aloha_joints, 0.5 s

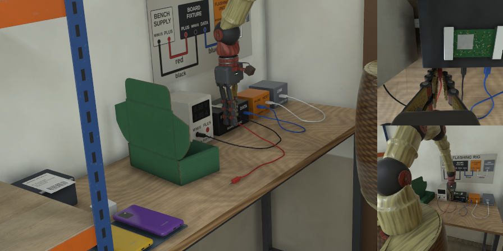R joints -17 43 33 71 0 34 -7, 643 194 56, -2 0 -100, 41 -91 -1, 10. Torso joints 375. Camera -880 1121 617, 85 -43 -31, -47 -88 -7
[-0.304, 0.758, 0.574, 1.231, 0.007, 0.589, -0.128, 0.07, 0.375]

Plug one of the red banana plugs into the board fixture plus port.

[-0.306, 0.778, 0.555, 1.199, 0.009, 0.611, -0.127, 0.00, 0.375]
